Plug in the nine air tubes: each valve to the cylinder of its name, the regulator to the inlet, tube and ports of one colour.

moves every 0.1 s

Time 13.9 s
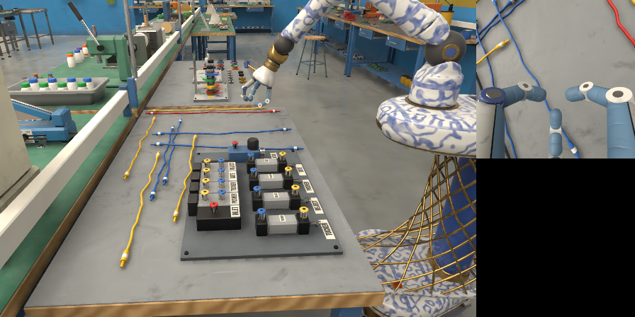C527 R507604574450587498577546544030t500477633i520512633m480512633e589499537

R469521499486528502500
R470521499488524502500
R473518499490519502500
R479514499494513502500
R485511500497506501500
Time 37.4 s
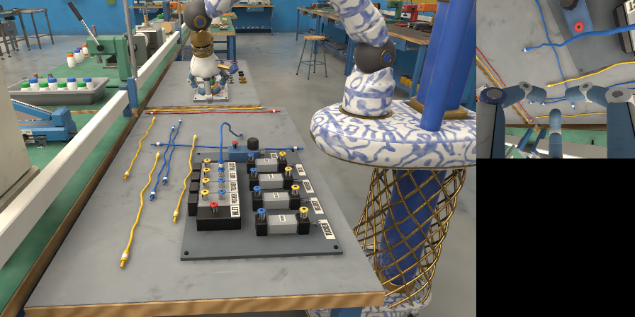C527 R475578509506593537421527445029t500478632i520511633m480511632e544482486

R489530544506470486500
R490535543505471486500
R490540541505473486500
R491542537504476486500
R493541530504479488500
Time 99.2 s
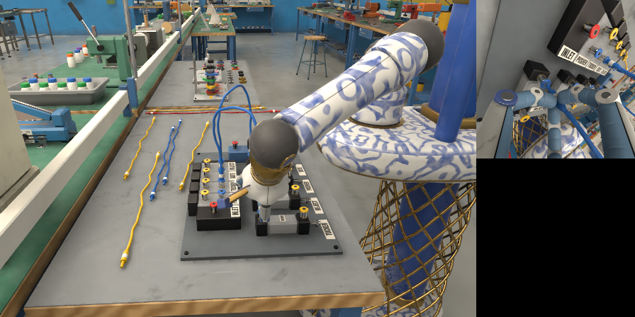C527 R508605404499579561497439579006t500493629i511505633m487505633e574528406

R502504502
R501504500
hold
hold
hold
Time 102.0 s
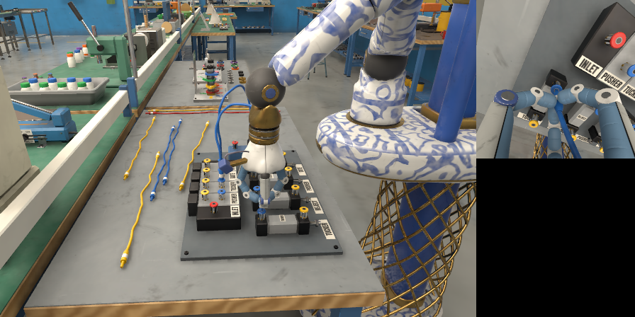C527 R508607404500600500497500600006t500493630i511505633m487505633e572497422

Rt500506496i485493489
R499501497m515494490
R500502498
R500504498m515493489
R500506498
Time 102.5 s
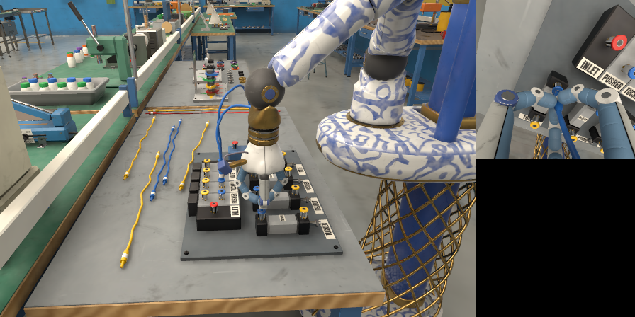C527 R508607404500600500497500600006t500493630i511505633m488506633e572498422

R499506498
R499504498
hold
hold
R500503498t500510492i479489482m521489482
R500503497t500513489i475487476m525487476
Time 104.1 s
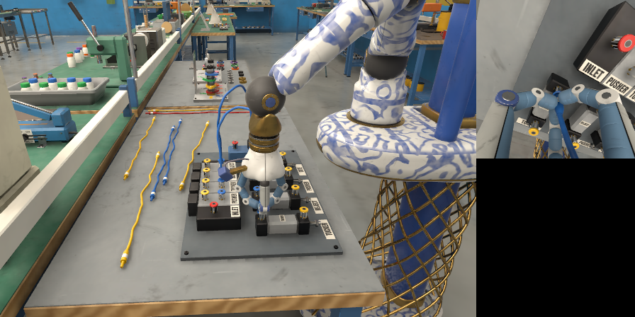C527 R508611403500600500497500600006t500494628i511506633m487507633e572500420

R499507498
R500504498t500509494i480488483m521488483
Rt500503498i492495495m508495495
Rt500499500i500500499m500500499
Rt500498500i501501500m499500500
R499503499t500497501i502501500m498501500
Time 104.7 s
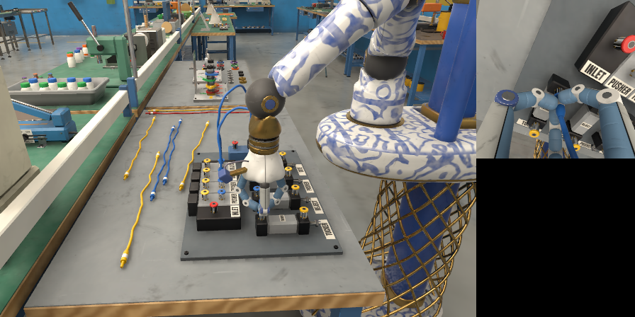C527 R508612403500600500497500600007t500494628i512506633m486507633e571500420

Rt500497501i502502500
Rt500494501i504502500m496503500
Rt500492502m497503499
Rt500493503m498502499
Rt500495503i501501500m501500500
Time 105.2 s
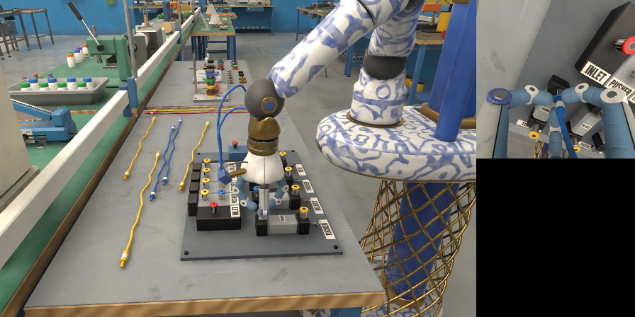C527 R508612403500600500497500600019t500485630i516509633m483510633e571501420

Rt500495502i502502500m499500500
R500495500t500494501i504503500m498501500
R500491500
Rt500497500
R500497501m499501500
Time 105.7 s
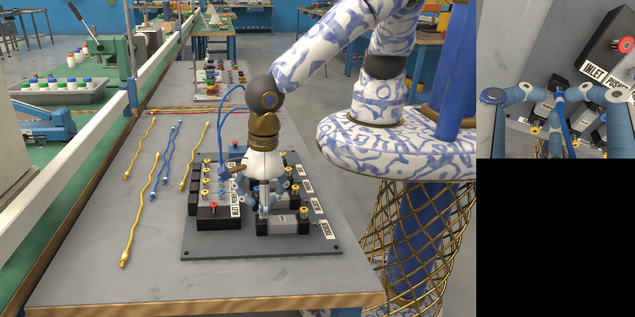C527 R508609403500600500497500600028t500478632i520511633m481511633e572499420

hold
hold
R498497491
R495493481
R492490471
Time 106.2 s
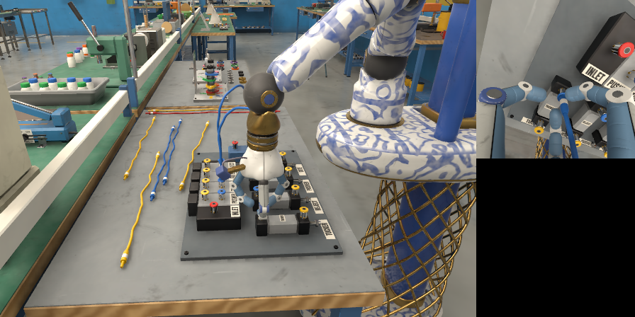C527 R507608399500600500497500600029t500478632i520512633m480511633e572500420

R487488466
R478485461
R469483464
R459484488
R453486517
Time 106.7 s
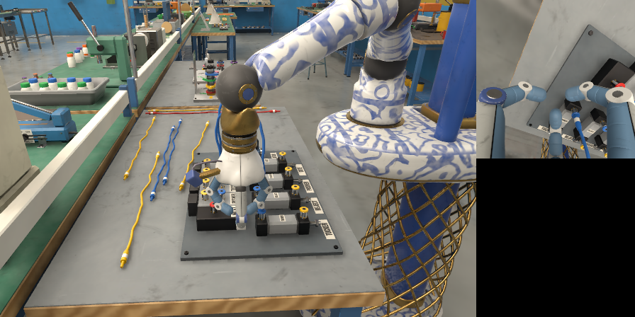C527 R494600384500600501497499600029t500477632i520512633m480511633e563510417

R454488540498498500500
R458491550498495500500e474495519
R462493554499492501500
R462494554499490501500
R462493554498489501500
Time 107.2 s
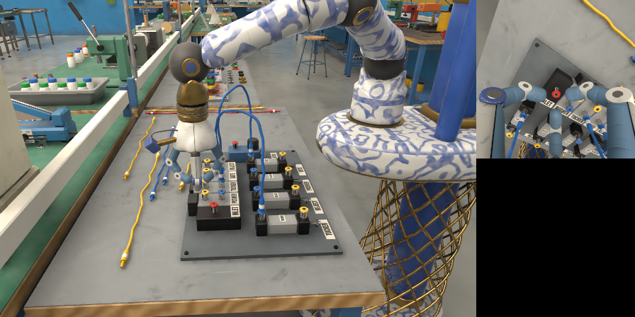C527 R472595409500600499487501599029t500477632i520512633m480511633e548509428

R463494555498488501500
R464494556498487502500
R465495556498487502500
R468497557499487502500
R472500558499487503500
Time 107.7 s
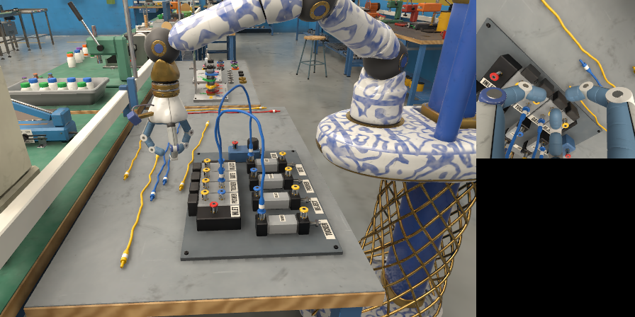C527 R454593439498600495465504593029t500477632i520512633m480511633e534508444

R477504559499488503500e481503529
R483509557499489503500e484504526
R488517549500491502500
R491523538500493502500
R494528523500496501500
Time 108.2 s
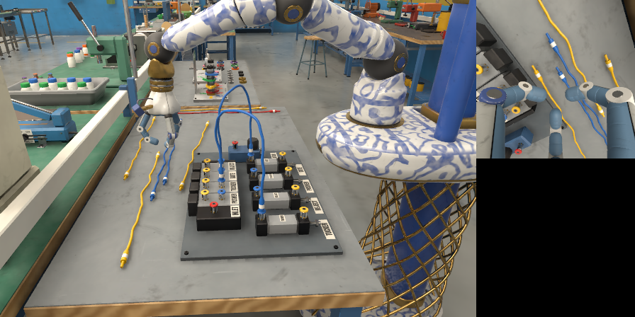C527 R446599465495600493448503585029t500477632i520512633m480511633e525511458

R497530510500498501500
R499526502
R500519500
R500510499
hold
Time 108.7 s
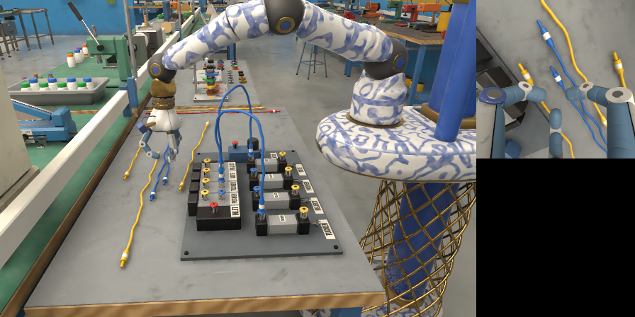C527 R445611468494600493446503584029t500477632i520512633m480511633e522516459

hold
hold
R500509500
R500519499
R500527499
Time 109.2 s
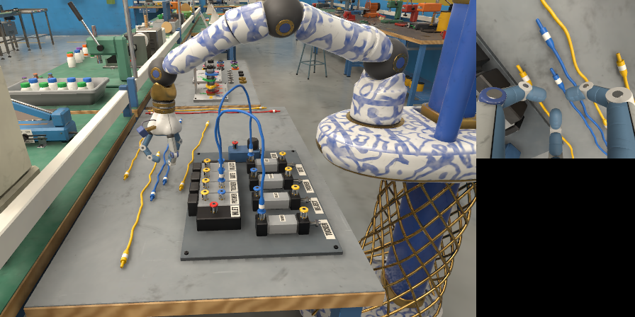C527 R445615468494600493446503584029t500477632i520512633m480511633e521519459

R499528499500501500500
R500524500
R500519500
R500515500
R500514500
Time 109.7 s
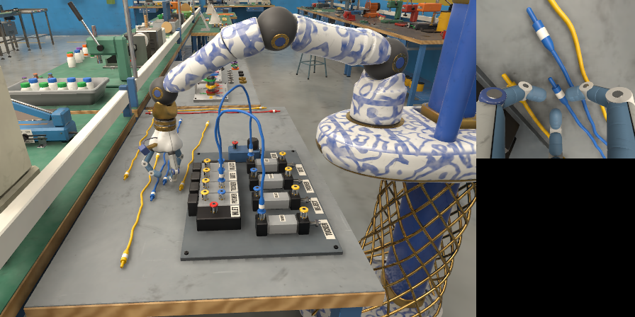C527 R445626467494600493447503585029t500477632i520512633m480511633e519526460

R500510500
R500505500t500503500i497498499m502498500
R501503500t500505500i496498500m504497500
Rm504497500
Rt500504501i501501501m505498500
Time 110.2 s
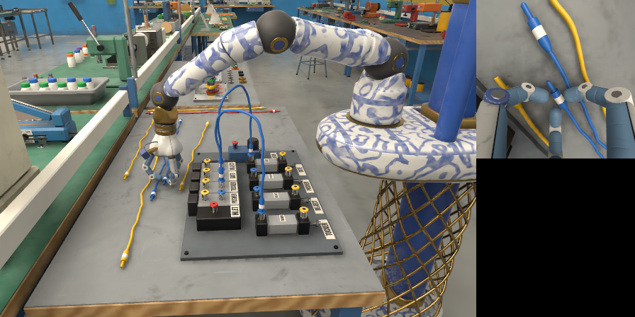C527 R444629467494600493447503585023t500482632i518510632m483509633e518527460

Rt500503500m505498500
Rt500503500m505498500
Rt500504500i501501501m505497500
Rt500504500m505497500
Rt500504500m505497500
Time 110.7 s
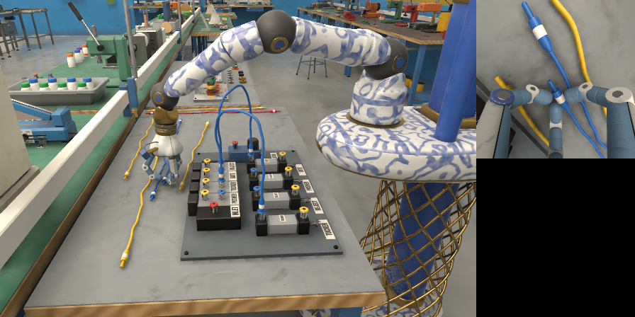C527 R444629467494600493447503585015t500487633i519511631m490506633e518527460

Rt500504500m505497500
Rt500504500i501501501m505497499
Rt500504500m505497499
Rt500505500m505497500
Rt500505499m505497499
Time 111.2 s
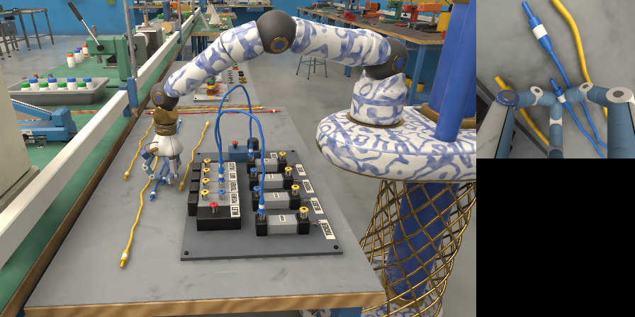C527 R444629467494600493447503585008t500492634i519511631m495503634e518527460

Rt500506499i501501502
Rt500507498
Rt500507498
Rt500504497i498498500m505495496
Rt500506495i495497498m507493494
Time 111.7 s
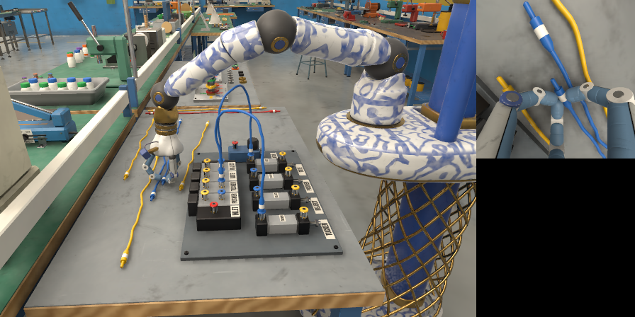C527 R445629467494600493447503585007t500494635i520512632m496505635e518527460

hold
R500502499
R501500493m508493494
R502498485500499500500t500507495i495497498m509493493
R503496475500497500500i494497497
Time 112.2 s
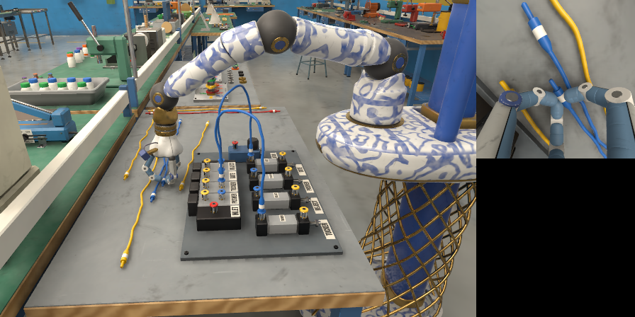C527 R445629465494600493447503585006t500494634i518511632m496504635e519527458

R503495469500494500500t500508495i494496497m510492492e506501484
R504495463500490500500e507501482
R506495460500486500500e506501483
R509496460500485500500m510492491e508499484
R511498462500486500500e508499485
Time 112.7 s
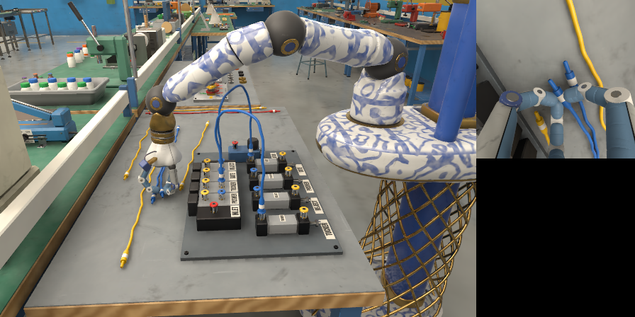C527 R447626446495600492432503573005t500495634i518510632m496504635e523527450

R512500467500489500500e508498486
R512501474499493500500e507498487
R510505483e505500490
R506506489t500507495e503503493
R503505495t500501496i496498498m504496494e501502498
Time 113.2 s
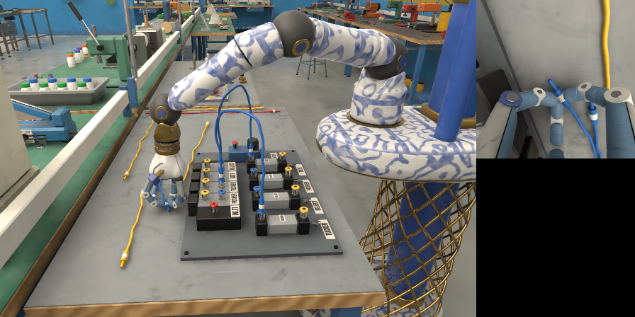C527 R452628433496600491424503565005t500495634i518510632m496504635e526526444

Rt500491499i499500500m493502497
Rt500484499i501501501m485506498
Rt500485500i502502501m486507500
Rt500487500i502501501m489506501
Rt500490500m495503500
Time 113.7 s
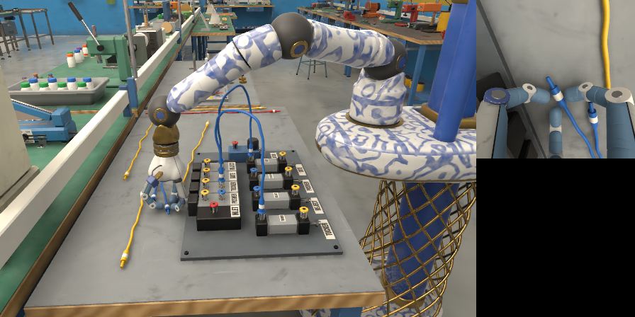C527 R451629434497600491425503566025t500482632i519511633m482510633e525527444

Rt500491501m498501500
Rt500491501
hold
R505497498t500492502
R505490498
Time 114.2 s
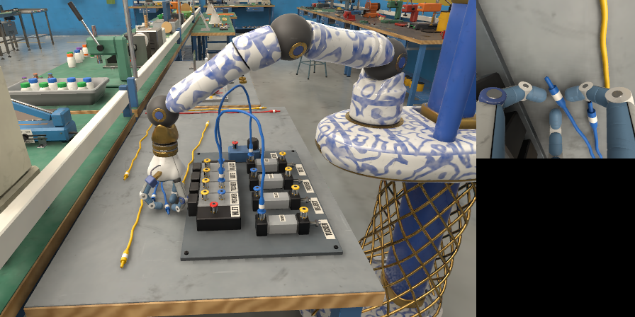C527 R451628433497600491425504566029t500477632i520511633m480511633e525528444

R505483499500500500500
R502481504497505497500
R496484509493512493500
R492489511489517489500t500502500
R493491510486519486500t500505499
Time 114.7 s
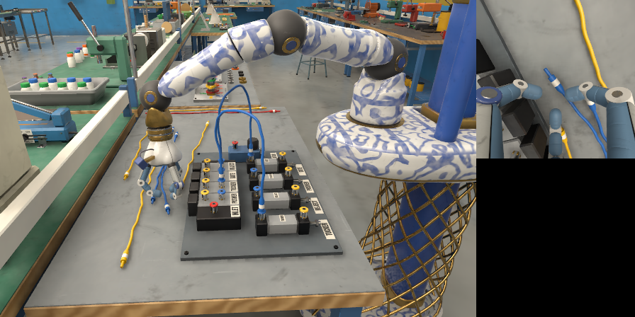C527 R451620436506598480440520578032t500472633i520511633m480511633e523526450

R494491510484520485500t500506499
R494491510483519485500
R494491510483516487500
R495492509486513490500
R497494506491507494500
